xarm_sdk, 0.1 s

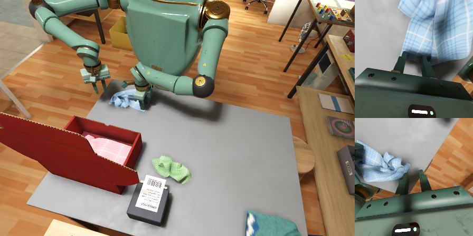R 399 -181 114, 1 -1 -100, 74 -68 1, 27. L 324 2 15, 1 0 -100, -99 -12 -1, 36. Base. Camera 920 361 784, -59 -17 -79, -35 93 6
right.set_servo_cartesian([398.8, -180.7, 114.4, 179.2, -0.2, 47.3])
right.set_gripper_position(205)
left.set_servo_cartesian([323.9, 1.6, 15.2, -179.5, -0.2, -83.2])
left.set_gripper_position(278)
base.move(0.0, 0.0, 0.0)

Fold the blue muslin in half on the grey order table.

right.set_servo_cartesian([398.7, -181.0, 114.6, 179.2, -0.2, 47.3])
left.set_servo_cartesian([324.2, 1.2, 10.5, -179.5, -0.2, -83.1])
